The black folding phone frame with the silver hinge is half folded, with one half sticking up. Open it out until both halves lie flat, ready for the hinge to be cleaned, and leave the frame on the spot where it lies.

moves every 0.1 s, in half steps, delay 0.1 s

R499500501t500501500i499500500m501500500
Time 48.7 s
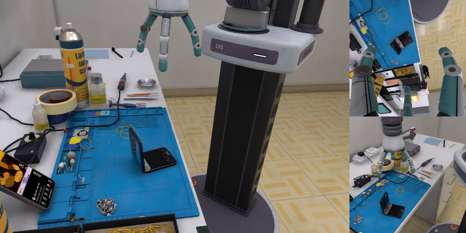C529 R497543384500600500582500442119t500431623i559534623m441534623e526453420

R499508504499504501500t500505500i496498500m504498500
R499524510494510503500t500506500i495497500m505497500
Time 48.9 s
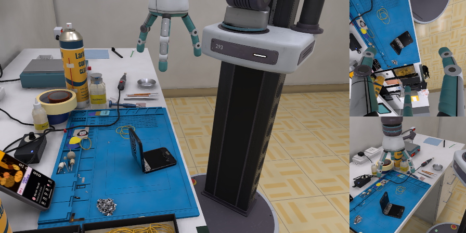C529 R497543384500600500582500442119t500432623i559534623m441534623e526453420

R502542515490518507500t500508501i497498501m503498501
R502556518486524509500t500509502i488493503m512493503
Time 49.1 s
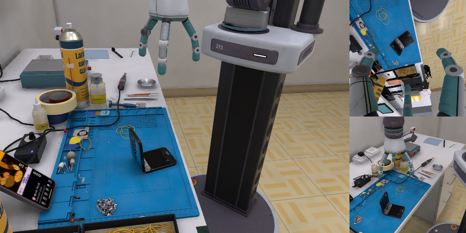C529 R497546385498600498579500439113t500437623i555532624m445532624e525453420

R501568520485528510500t500503500i496498500m504498500
R502578521483530509500t500507499i492496499m508496499
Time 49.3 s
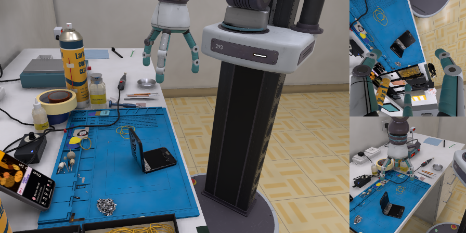C529 R497552386494600493573500432104t500442625i551529625m449529625e525454420

R502586521483530509500t500506499i495497498m505497498
R502592521481530509500t500507499i493496498m507496498
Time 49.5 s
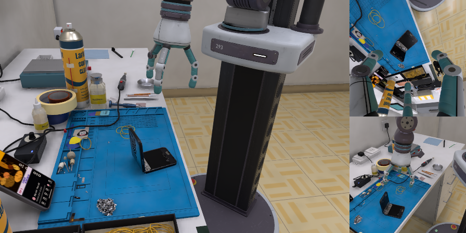C529 R498560388490599489565498424097t500444624i548527624m452527624e523455419

R501590520481528509500t500506499i492495499m508495499
R501580517485522508500t500507500i490494500m510494500
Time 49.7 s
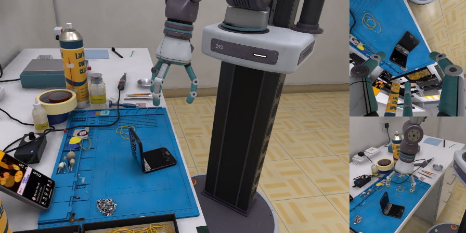C529 R498570390486598483557494418087t500449623i543525623m457525623e519459415

R502566513487516505500t500507500i495497500m505497500
R502552510490512505500t500507500i495497500m505497500
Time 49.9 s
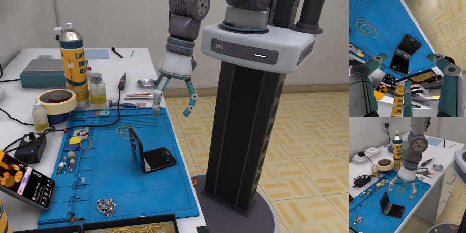C529 R498578391482596480552492415077t500453623i538522623m462522623e514465410

R500534506t500507500i496498500m504498500
Rt500499500i494497500m506497500
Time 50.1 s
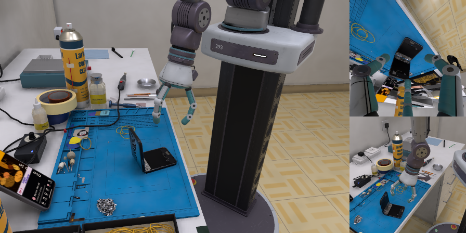C529 R498583392480595477548489413071t500457623i536521623m464521623e511471407

R499502501499500501500t500511499i480489496m520489496
Rt500505499i494496499m506496499
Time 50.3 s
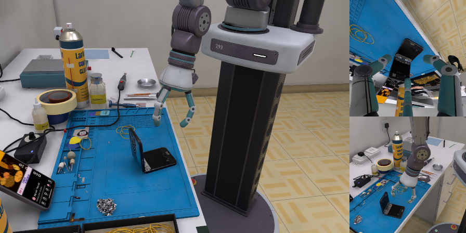C529 R498584391480595477548489413065t500458623i533519623m467519623e510473406

Rt500516497i486492496m514492496
Rt500498501i510506502m490506502
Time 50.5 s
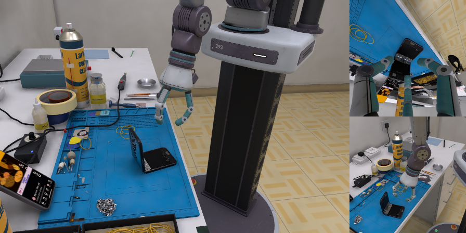C529 R498584392480595477548489413047t500465623i524514621m476514621e510473406

Rt500496501
hold
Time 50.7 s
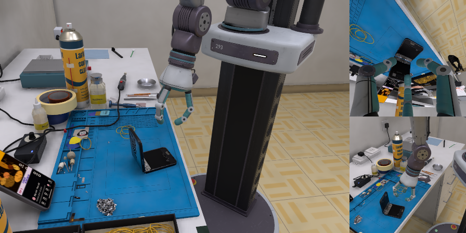C529 R498584392480595477548489413041t500469622i522513621m478513621e510473406

hold
R493512499495500506500t500498500
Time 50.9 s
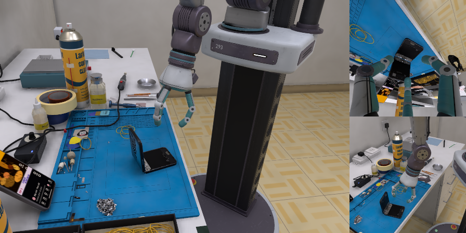C529 R498584392480595477548489413061t500463623i532519623m468519623e510473406

R486524495489498512500
R480534492486498515500
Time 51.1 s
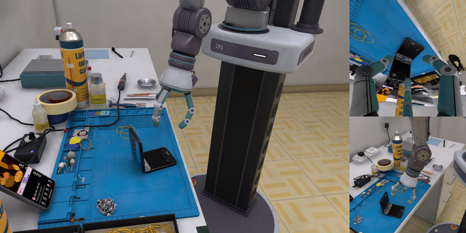C529 R498584391478595476549489413063t500462623i533519623m467519623e509474405

R477536492485498516500
R476540491484498518500
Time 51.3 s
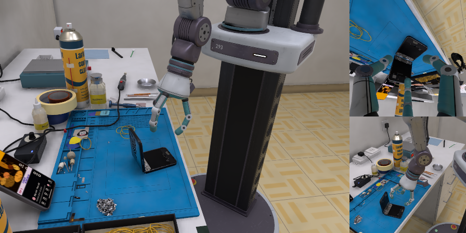C529 R495589390473591470550487415064t500461623i534519623m466519623e507479403

R476542491485498516500
R478540491491498513500
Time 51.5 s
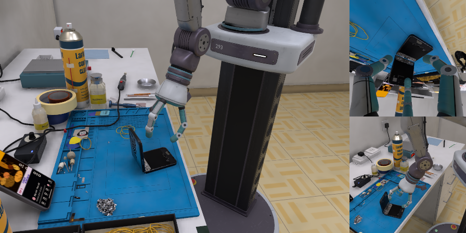C529 R492593388468588465552485416064t500461623i534519623m466519623e504485401

R481534494493500510500
R487526496
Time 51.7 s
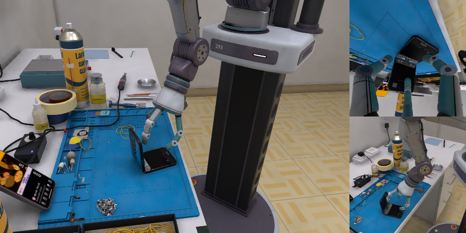C529 R490597387465585462553485416064t500461623i534519623m466519623e502492400

R490518499499500501500t500498500i502501500m498501500
R492510500503500497500
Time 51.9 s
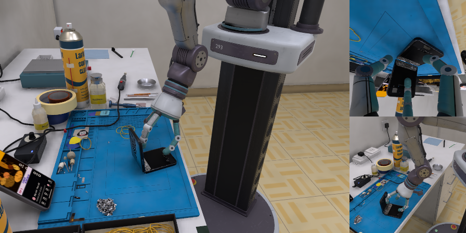C529 R489599387463584461553485417064t500461623i534519623m466519623e501496399

R492502500507502493500t500496500i504502500m496502500
R492500500511502488500
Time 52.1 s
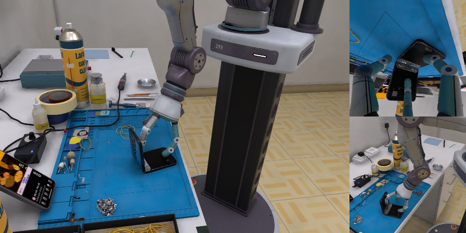C529 R488600386464585462552485416067t500460623i535520623m465520623e500497399

R492500500515504484500t500496500i504502500m496503500
R490502499518504481500t500497500m496502500
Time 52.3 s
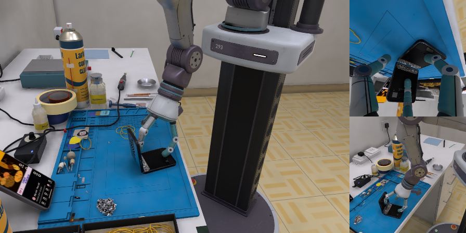C529 R488601386468588467551487415071t500458623i537521623m464521623e500495400

R490504499519504480500t500496500i504502500m494503500
R490504499520502478500
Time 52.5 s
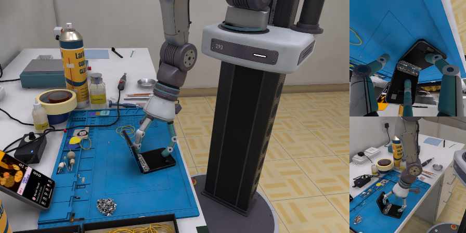C529 R487601386473592473549489414075t500456623i538522623m462522623e501492401

R490506499520502478500t500495500i505503500m493504499
R490506499520502478500i505503499m494504499
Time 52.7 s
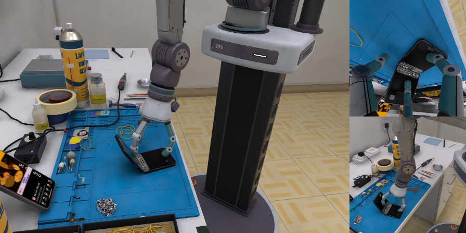C529 R486601386480596480548492412079t500454623i540523623m459523623e501491401

R490506499519502480500t500495500i506504499m493504499
R490506499518502481500t500497500i505503499m494504499
